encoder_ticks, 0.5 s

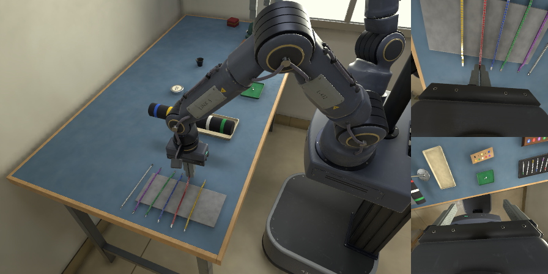R joints -42 23 -16 75 -12 92 28, 437 -77 357, 0 0 -100, 0 -100 0, 110. L joints 23 33 -3 98 -24 43 -87, 440 399 35, 0 0 -100, 98 21 0, 3. Torso joints 456. Camera 110 818 709, 38 -60 -70, -87 -50 -5
1566,2314,1869,2897,1916,3098,2364,110,2311,2422,2009,3164,1772,2533,1061,3,456

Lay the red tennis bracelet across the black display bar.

1566,2314,1869,2897,1916,3097,2364,110,2285,2315,2033,3135,1796,2675,1041,0,456
